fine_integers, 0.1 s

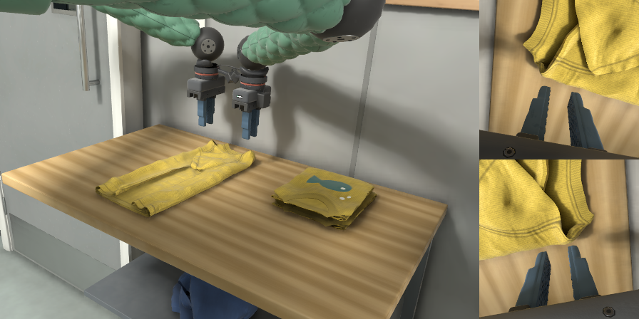R 934 -64 913, -1 0 -100, 100 -1 -1, 22. L 936 83 915, 0 0 -100, -100 -1 0, 22. Base. Camera -13 -658 1283, 78 51 -37, 56 -82 5
93409,-6416,91267,-22316,-22025,50,2176,93631,8346,91513,-22352,22067,-49,2174,0,0,0

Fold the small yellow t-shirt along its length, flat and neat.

93439,-6038,91057,-22135,-22278,-41,2176,93760,8046,91318,-22264,22174,-39,2174,5,7,0
